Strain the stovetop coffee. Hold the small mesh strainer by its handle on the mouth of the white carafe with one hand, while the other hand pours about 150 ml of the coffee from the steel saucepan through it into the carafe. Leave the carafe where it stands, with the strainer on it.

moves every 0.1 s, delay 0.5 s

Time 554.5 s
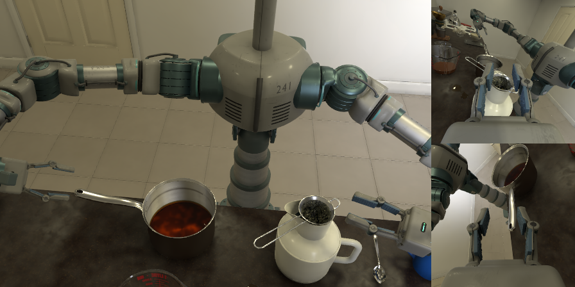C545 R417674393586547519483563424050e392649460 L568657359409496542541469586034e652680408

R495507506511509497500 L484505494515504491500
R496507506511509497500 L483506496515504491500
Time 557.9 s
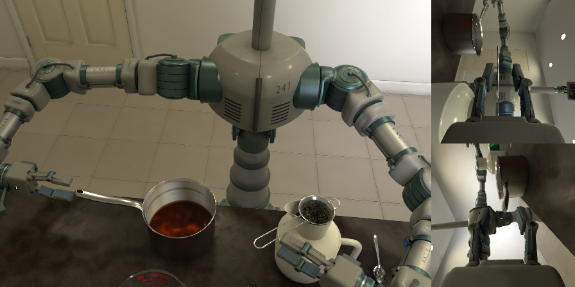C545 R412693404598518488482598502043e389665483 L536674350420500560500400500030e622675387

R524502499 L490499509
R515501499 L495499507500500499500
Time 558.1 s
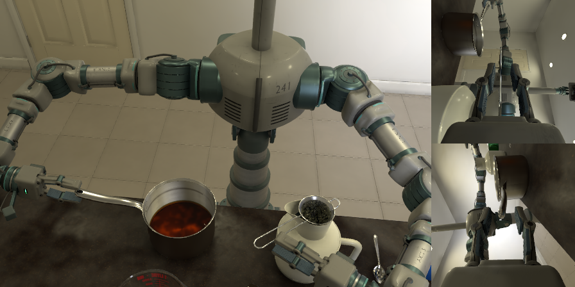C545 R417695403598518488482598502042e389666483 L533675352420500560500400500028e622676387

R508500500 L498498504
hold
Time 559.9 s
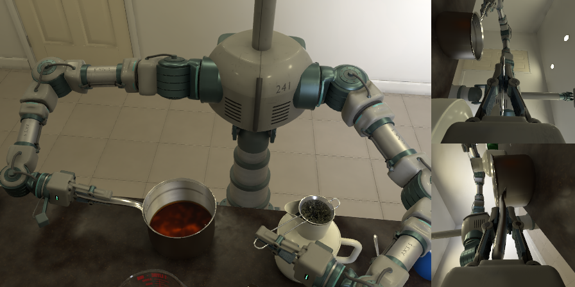C545 R434699401598518488482598502013e389666484 L526676358420501560499400500001e622677387

R502462502
R502451502
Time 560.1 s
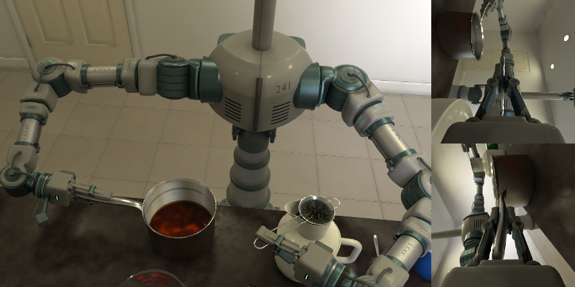C545 R434699401598519488482598502013e389666484 L526676358420501560499400500001e622677387

R504446503499500494500
R508445506499501495500
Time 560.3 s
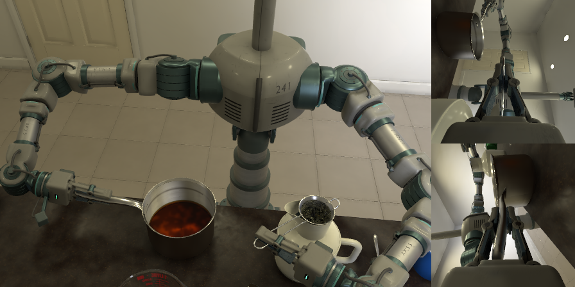C545 R434697401597521488479598503013e389666485 L526676358420501560499400500001e622677387

R513447510499503496500
R521452516499506498500
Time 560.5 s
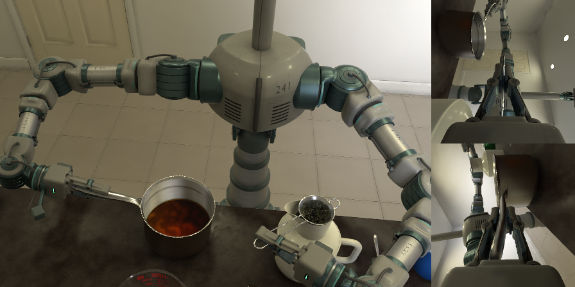C545 R433689401596524488476597503017e389666487 L526676358420501560499400500001e622677387

R528458520499509499500
R533462522500510501500
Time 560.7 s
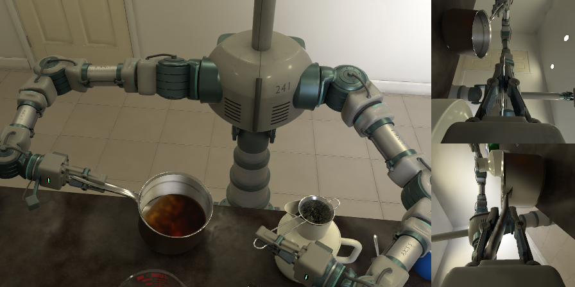C545 R433681401596524488476597503020e389666487 L526676358420501560499400500001e622677387

R535465522501509503500
R538466521501508503500
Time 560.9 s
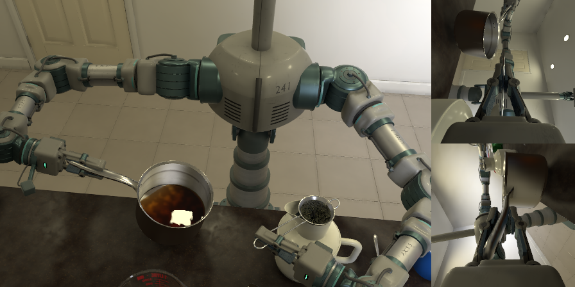C545 R435669402596526487475597504020e389666488 L526676358420501560499400500001e622677387

R539466518501508502500
R540467516502509503500
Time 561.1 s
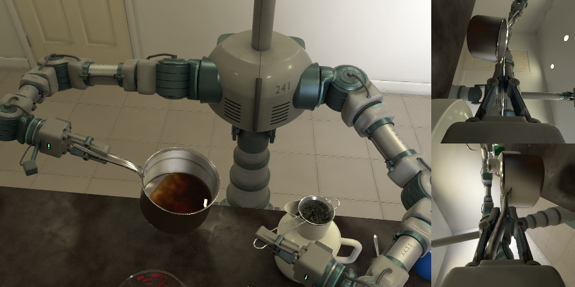C545 R442658407593530479471595506018e390667494 L525676358420501560499400500001e622677387

R542467514502509504500
R543468511502508503500
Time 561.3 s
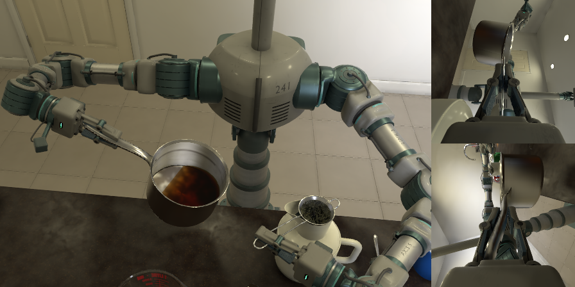C545 R449651412589537473464593511018e391668496 L526676358420501560499400500001e622677387

R544468509502508503500
R544469507503508504500e506456462
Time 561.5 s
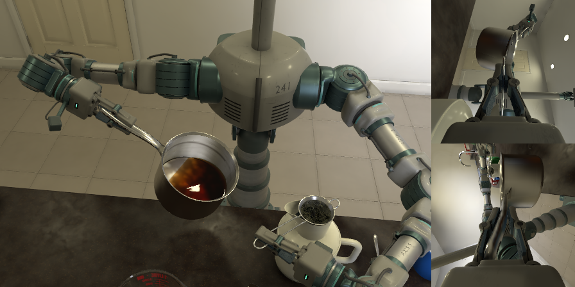C545 R455646415585542469460591514018e390667496 L526676358420501560499400500001e622677387

R544471504503509504500
R542474501502509504500
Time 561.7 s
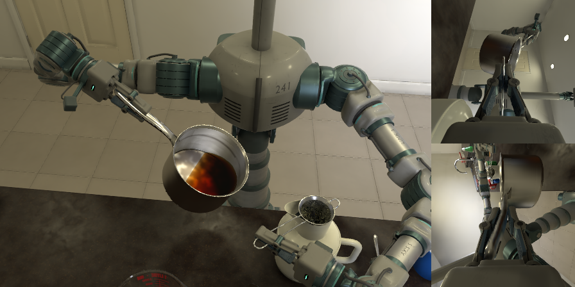C545 R464640418579549464455587520018e390664492 L526676358420501560499400500001e622677387

R540477499502508504500
R535480497503506503500
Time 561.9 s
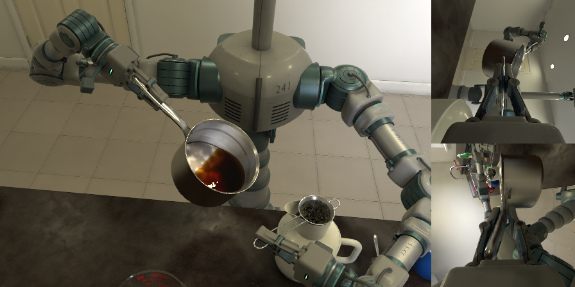C545 R476632420572557460450582527018e389652479 L526676358420501560499400500001e622677387

R531483496502506503500
R525486497501505502500
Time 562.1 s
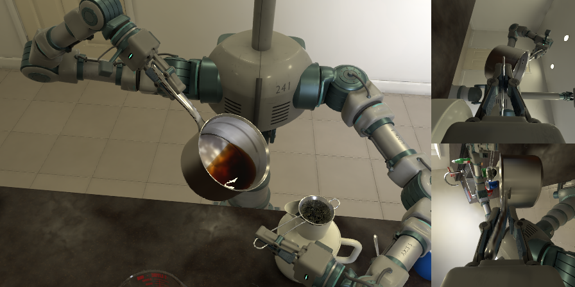C545 R485627421565564458446577535017e393639469 L526676358420501560499400500001e622677387

R519488498500504500500
R513491499500502499500
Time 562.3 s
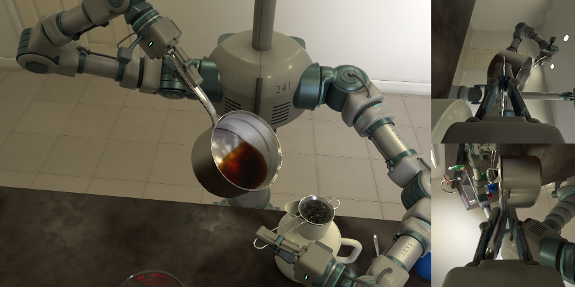C545 R492623420559568457445573539017e395632465 L526676358420501560499400500001e622677387

R508493500499501499500
R504494500
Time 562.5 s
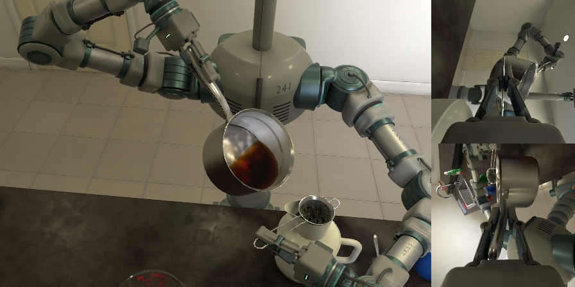C545 R501619419552574457443568547015e405617456 L526676358420501560499400500001e622677387

R502495501
hold
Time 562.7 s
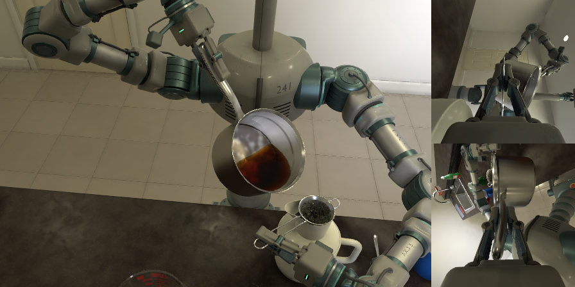C545 R505618418549576457442565549013e408614455 L526676358420501560499400500001e622677387

R500496502
R500496502497500497500
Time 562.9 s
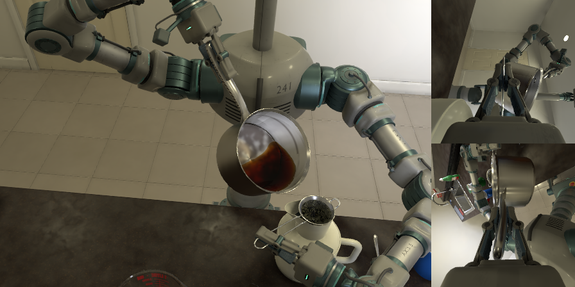C545 R507617417547578458442563551013e412610453 L526676358420501560499400500001e622677387

R500496502497500496500
R500496502497500496500
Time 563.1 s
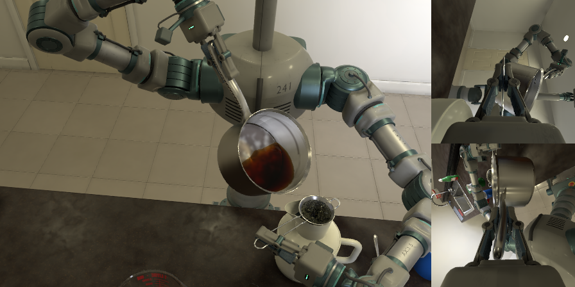C545 R508617417547578458442563551013e412609452 L526676358420501560499400500001e622677387

hold
R501495501496501497500
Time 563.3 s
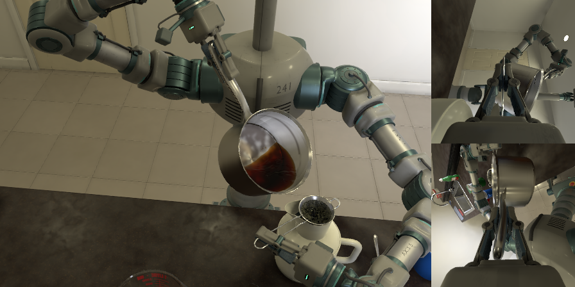C545 R508617417547577458442563551013e412609452 L526676358420501560499400500001e622677387

hold
hold
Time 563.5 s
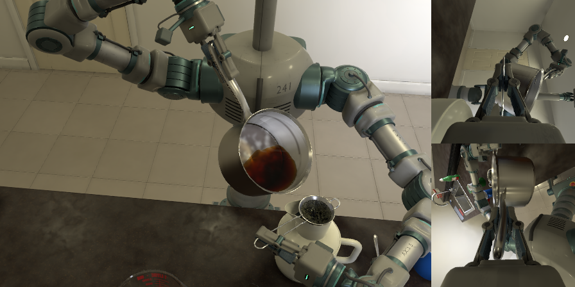C545 R508617417548577457442564551013e412610452 L526676358420501560499400500001e622677387

R500496502498499497500
hold
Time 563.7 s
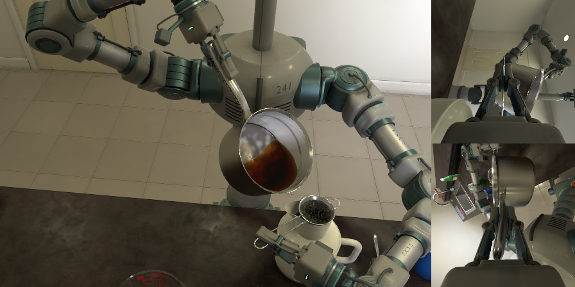C545 R508617417548576457443565551013e412610453 L526676358420501560499400500001e622677387

R500496502497500497500
hold
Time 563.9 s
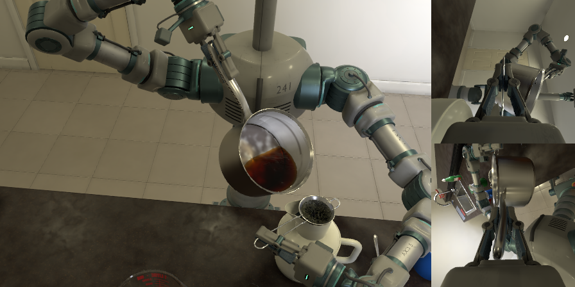C545 R508617417548576456444565550013e412610453 L526676358420501560499400500001e622677387

hold
hold
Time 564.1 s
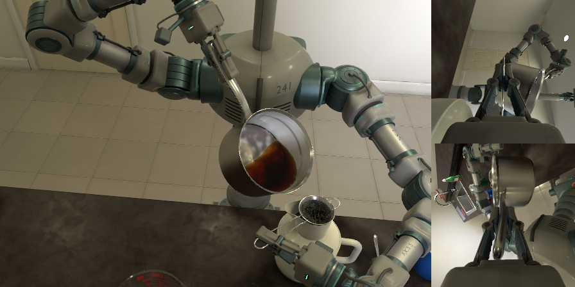C545 R508617417548576456443565551013e412610453 L526676358420501560499400500001e622677387

hold
hold
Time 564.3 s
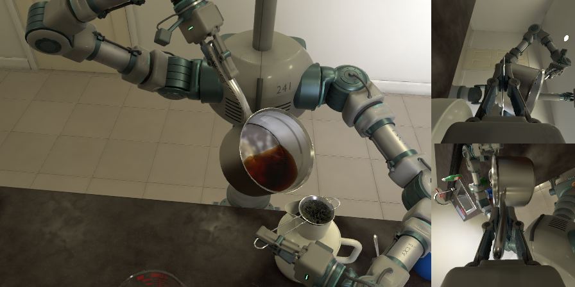C545 R508617417549576456443565550013e411610453 L526676358420501560499400500001e622677387

hold
hold
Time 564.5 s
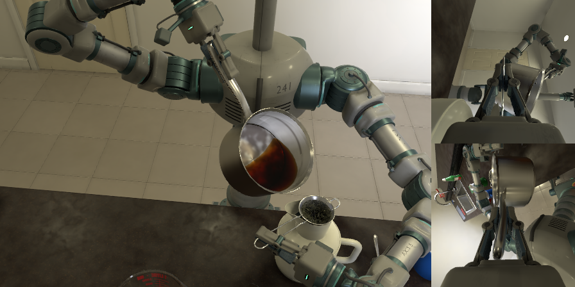C545 R508617417549576456443565550013e411610453 L526676358420501560499400500001e622677387

hold
hold
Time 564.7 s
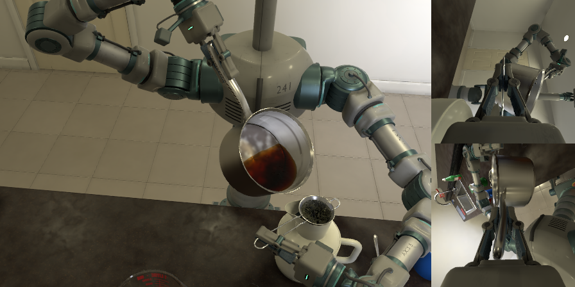C545 R508617417549576456443565550013e411610453 L526676358420501560499400500001e622677387

hold
hold
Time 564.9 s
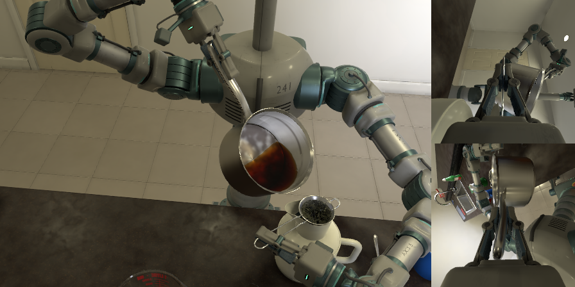C545 R508617417549576456443565550013e411610453 L526676358420501560499400500001e622677387

hold
hold
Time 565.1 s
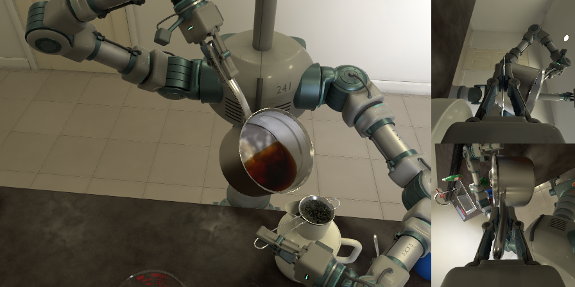C545 R508617417549576456443565550013e411610453 L526676358420501560499400500001e622677387

hold
hold
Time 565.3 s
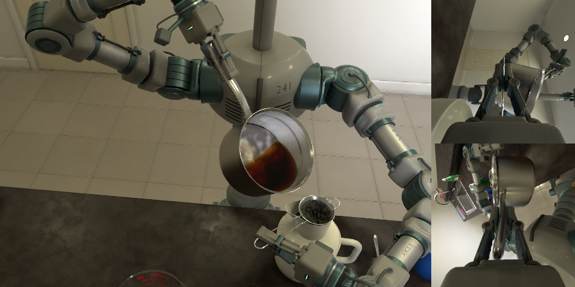C545 R508617417549576456443565550013e411610453 L526676358420501560499400500001e622677387

hold
hold
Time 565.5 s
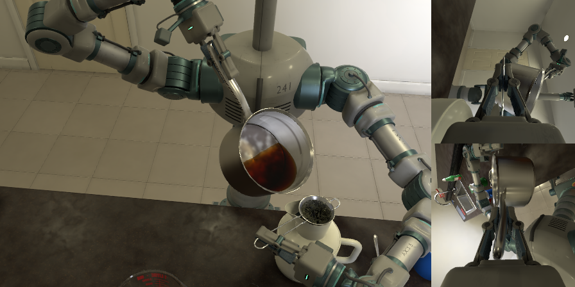C545 R508617417549576456443565550013e411610453 L526676358420501560499400500001e622677387

hold
hold
